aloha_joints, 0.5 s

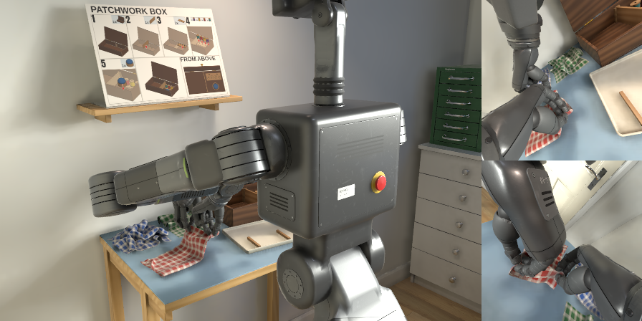R joints 79 9 -96 71 108 -51 -48, 456 104 74, 0 0 -100, -16 99 0, 0, tips 17 44 122, 23 57 125, 6 55 124, -10 43 56, -22 42 51. L joints 68 34 -96 128 27 -93 102, 370 72 73, 0 -5 -100, -100 -9 0, 0, tips 17 -45 122, 23 -57 124, 6 -54 123, -10 -43 56, -22 -42 51. Torso joints 320. Base. Camera -632 683 604, 79 -56 -26, -58 -81 -2
[1.193, 0.587, -1.667, 2.239, 0.474, -1.619, 1.777, 0.00, 0.017, -0.045, 0.122, 0.023, -0.057, 0.124, 0.006, -0.054, 0.123, -0.010, -0.043, 0.056, -0.022, -0.042, 0.051, 1.380, 0.155, -1.667, 1.235, 1.884, -0.887, -0.834, 0.00, 0.017, 0.044, 0.122, 0.023, 0.057, 0.125, 0.006, 0.055, 0.124, -0.010, 0.043, 0.056, -0.022, 0.042, 0.051, 0.320, 0.000, 0.000, 0.000]

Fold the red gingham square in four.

[1.213, 0.596, -1.681, 2.251, 0.482, -1.610, 1.791, 0.00, 0.017, -0.053, 0.118, 0.022, -0.052, 0.123, 0.006, -0.051, 0.122, -0.010, -0.043, 0.056, -0.021, -0.042, 0.052, 1.386, 0.149, -1.666, 1.235, 1.883, -0.890, -0.826, 0.00, 0.016, 0.054, 0.118, 0.022, 0.049, 0.122, 0.006, 0.051, 0.122, -0.010, 0.043, 0.056, -0.021, 0.041, 0.051, 0.319, 0.000, 0.000, 0.000]
